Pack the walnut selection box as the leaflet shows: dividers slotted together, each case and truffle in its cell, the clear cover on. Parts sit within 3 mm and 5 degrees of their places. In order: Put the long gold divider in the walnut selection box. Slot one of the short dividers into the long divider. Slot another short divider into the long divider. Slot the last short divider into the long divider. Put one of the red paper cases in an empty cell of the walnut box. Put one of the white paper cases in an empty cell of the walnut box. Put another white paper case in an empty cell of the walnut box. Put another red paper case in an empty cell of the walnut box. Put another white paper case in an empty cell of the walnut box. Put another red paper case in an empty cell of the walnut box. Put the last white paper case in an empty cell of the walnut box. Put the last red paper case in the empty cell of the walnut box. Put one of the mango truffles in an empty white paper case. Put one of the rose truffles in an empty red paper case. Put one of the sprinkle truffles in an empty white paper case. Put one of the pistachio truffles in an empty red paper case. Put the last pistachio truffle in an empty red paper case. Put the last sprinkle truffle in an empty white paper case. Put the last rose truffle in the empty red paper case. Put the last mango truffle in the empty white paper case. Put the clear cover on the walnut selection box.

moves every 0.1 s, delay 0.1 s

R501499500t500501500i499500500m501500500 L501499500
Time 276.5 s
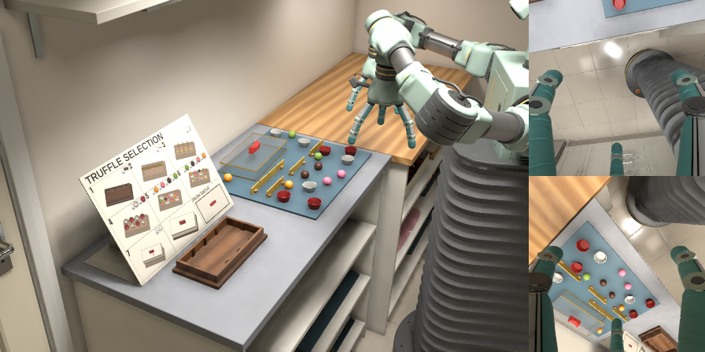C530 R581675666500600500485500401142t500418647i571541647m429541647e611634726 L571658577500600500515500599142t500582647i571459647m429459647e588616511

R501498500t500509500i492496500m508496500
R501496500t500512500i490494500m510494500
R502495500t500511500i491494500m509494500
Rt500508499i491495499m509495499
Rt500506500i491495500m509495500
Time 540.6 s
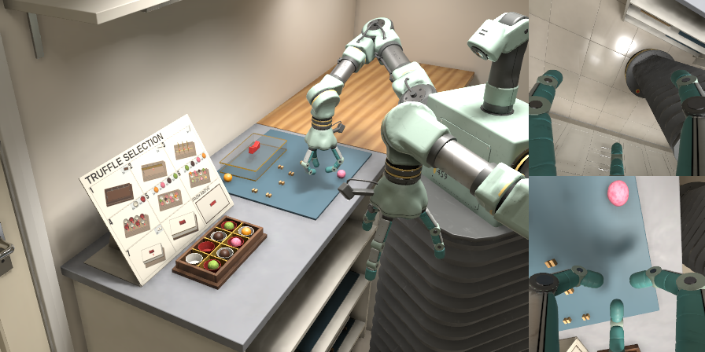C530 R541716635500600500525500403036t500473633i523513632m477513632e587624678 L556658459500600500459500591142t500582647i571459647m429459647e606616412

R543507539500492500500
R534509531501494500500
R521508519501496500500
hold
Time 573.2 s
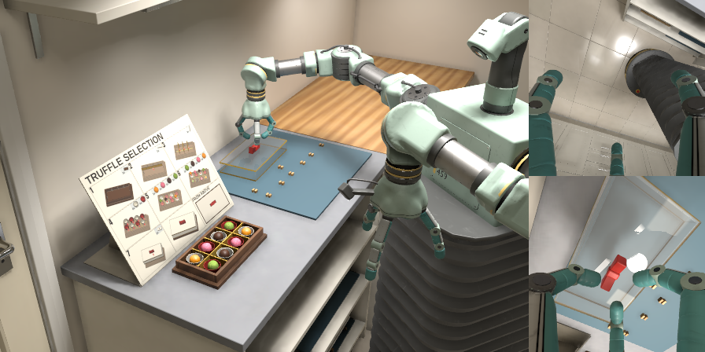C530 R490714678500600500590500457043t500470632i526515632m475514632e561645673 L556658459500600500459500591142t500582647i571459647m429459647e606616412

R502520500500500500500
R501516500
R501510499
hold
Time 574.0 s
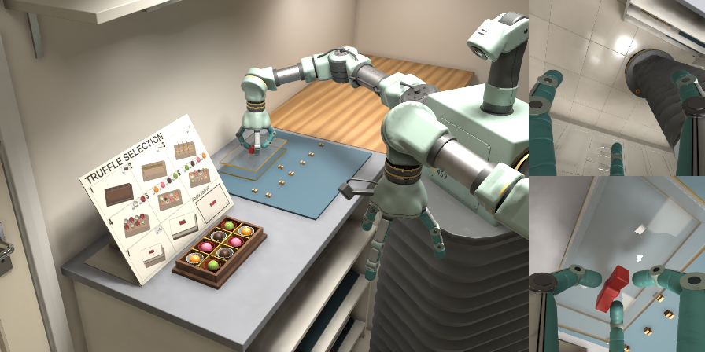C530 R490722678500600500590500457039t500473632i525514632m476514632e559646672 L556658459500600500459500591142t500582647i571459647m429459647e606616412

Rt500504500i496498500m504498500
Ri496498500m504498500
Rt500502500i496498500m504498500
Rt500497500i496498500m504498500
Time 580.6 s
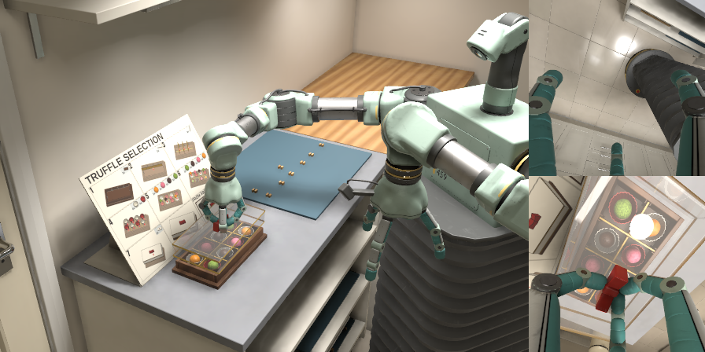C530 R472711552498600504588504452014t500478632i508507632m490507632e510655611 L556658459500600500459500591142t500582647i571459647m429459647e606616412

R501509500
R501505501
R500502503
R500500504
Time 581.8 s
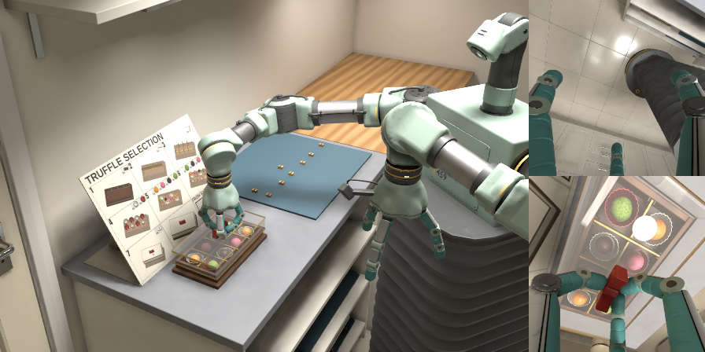C530 R472717553502600500586498449014t500478632i508507632m490507632e511660612 L556658459500600500459500591142t500582647i571459647m429459647e606616412

hold
hold
R502502500
R501505500499500499500
R501508500
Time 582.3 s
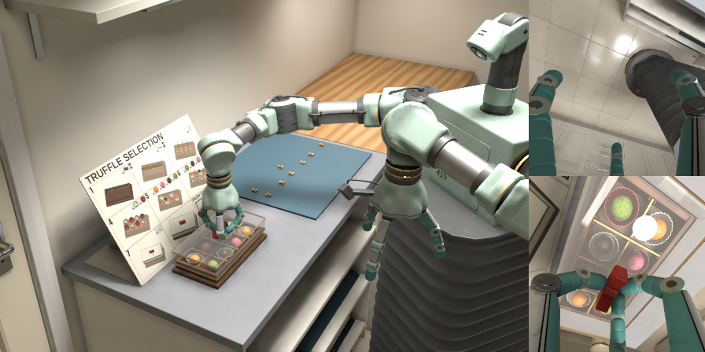C530 R472718553503600499586497449014t500478632i508507632m490507632e511660612 L556658459500600500459500591142t500582647i571459647m429459647e606616412

R501507500
R501504500
R502503500t500512493i490491492m512493490
Rt500504498i496496498m505497497
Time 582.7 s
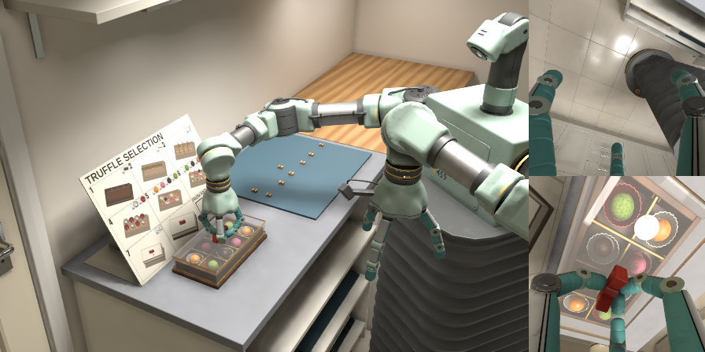C530 R472721553504600499586496449014t500478632i508507632m490507632e511662611 L556658459500600500459500591142t500582647i571459647m429459647e606616412

Rt500499500i501500500m499500500
Rt500498500i502501500m498501500
Rt500497500i503502500m497502500
Rt500496500i504502500m496502500
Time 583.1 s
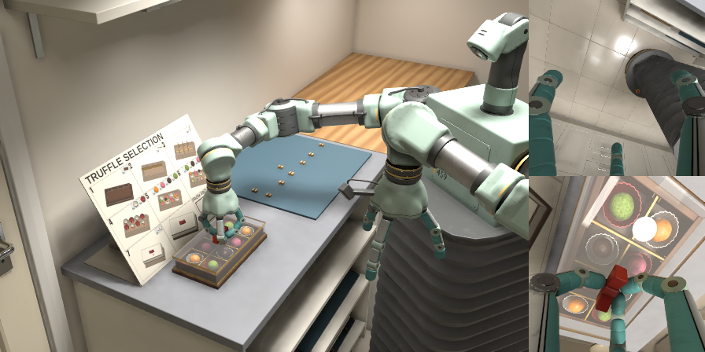C530 R472721553504600499586496449017t500476632i510508633m489508632e511662611 L556658459500600500459500591142t500582647i571459647m429459647e606616412

Rt500489501i515508500m487507500
Rt500493501i514507500
Rt500498500i511505500m491504500
hold
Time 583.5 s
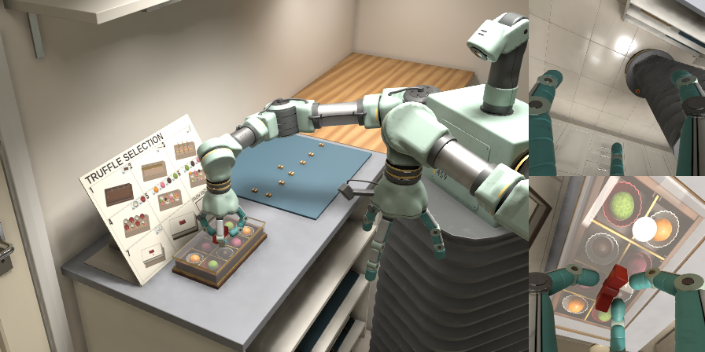C530 R472721553504600499586496449040t500468633i522514633m478514632e511662611 L556658459500600500459500591142t500582647i571459647m429459647e606616412

Rt500502500
Rt500502500m499500500
Rt500502500
hold
Rt500501500
hold
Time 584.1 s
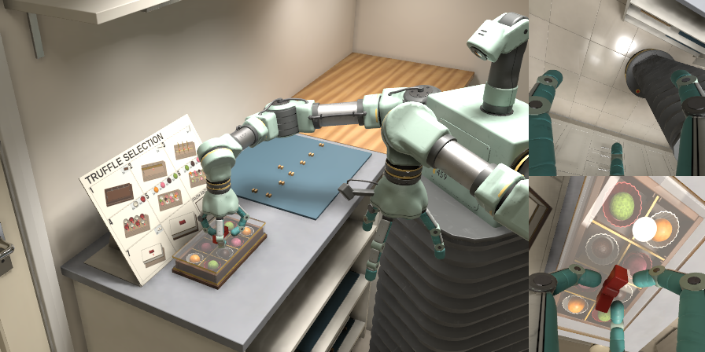C530 R472721553504600499586496449042t500471633i525515633m475515632e511662611 L556658459500600500459500591142t500582647i571459647m429459647e606616412

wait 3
R501498501
hold
hold
R501487501
R501475501t500496501i503501501m496502502
R502459501t500493506i511506511m489506511
R505449502t500482513i512507512m487507512
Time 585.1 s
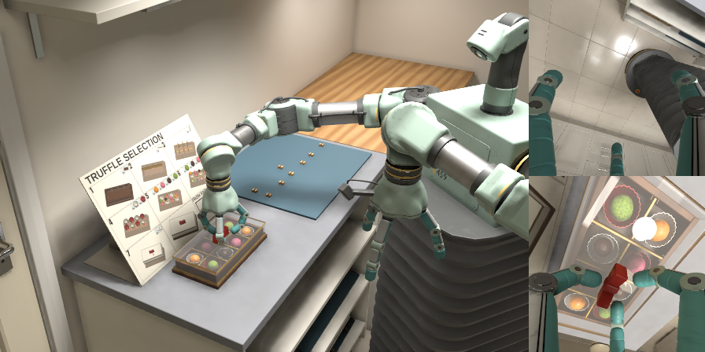C530 R472718553504600499586496449043t500471633i526515633m475515633e511661612 L556658459500600500459500591142t500582647i571459647m429459647e606616412

R512444503t500485512i512507510m488507510
R520444505i507504505m493504505
R529453508t500497502
R536463510
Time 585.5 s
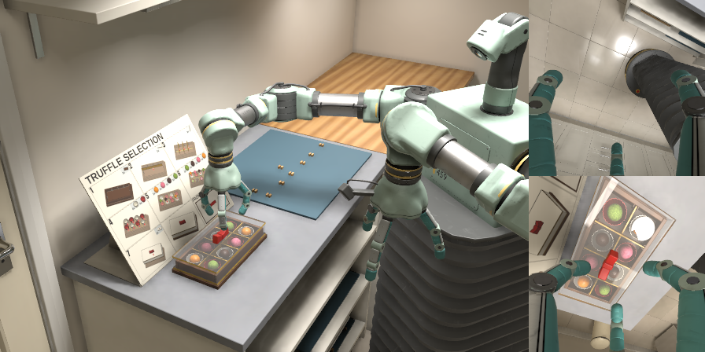C530 R475702554503600498586496449077t500454647i540523646m460523646e511651614 L556658459500600500459500591142t500582647i571459647m429459647e606616412

R538476511
R534485510t500499500
R524492507
hold
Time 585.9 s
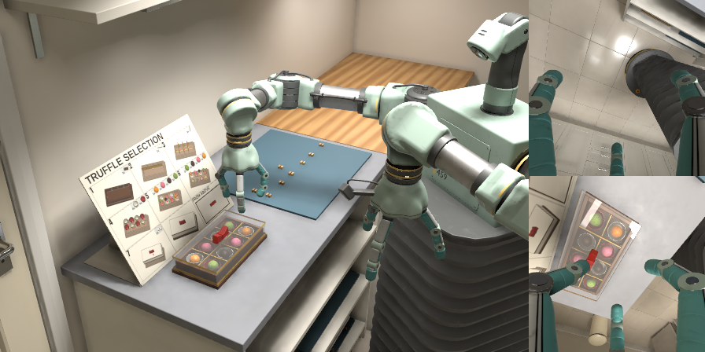C530 R486692558503600499586496449080t500452647i542524647m458524647e513646621 L556658459500600500459500591142t500582647i571459647m429459647e606616412

hold
hold
hold
hold
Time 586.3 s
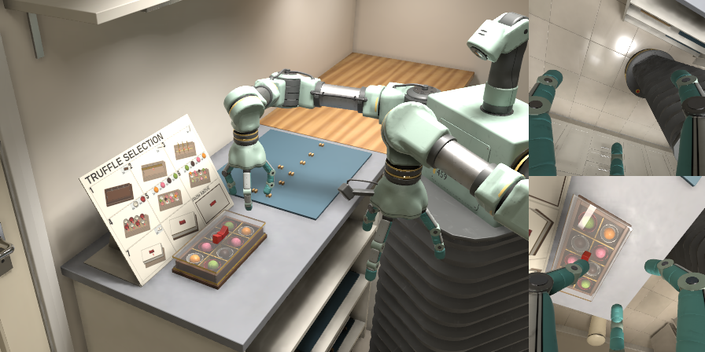C530 R489691558504600499586496449080t500452647i542524647m458524647e513646623 L556658459500600500459500591142t500582647i571459647m429459647e606616412

hold
hold
hold
hold
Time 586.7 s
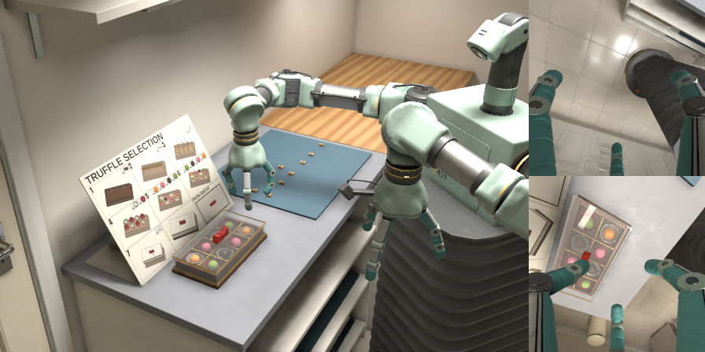C530 R489691558504600499586496449080t500452647i542524647m458524647e513646623 L556658459500600500459500591142t500582647i571459647m429459647e606616412

hold
hold
hold
hold
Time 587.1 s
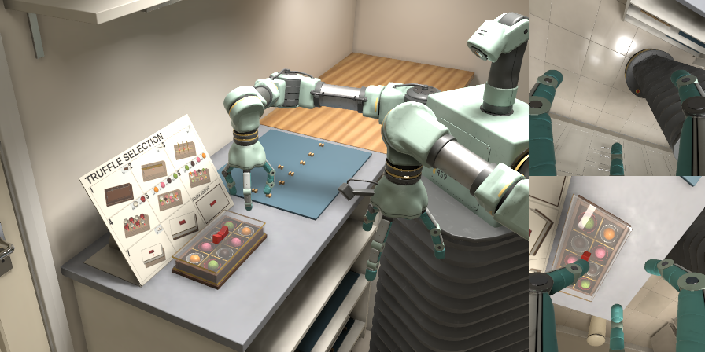C530 R489691558504600499586496449080t500452647i542524647m458524647e513646623 L556658459500600500459500591142t500582647i571459647m429459647e606616412

done
